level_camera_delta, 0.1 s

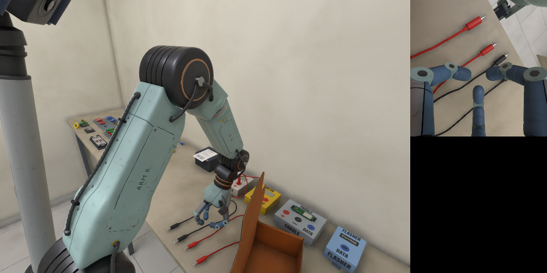R 5 556 484, -34 91 -22, -86 -21 46, 25, tips 0 -21 132, 18 10 133, -18 10 133. Base. Camera 629, 0 43 90, 100 -1 0

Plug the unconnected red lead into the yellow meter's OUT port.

R499503498498499500499i500500500m500500500 B500500500
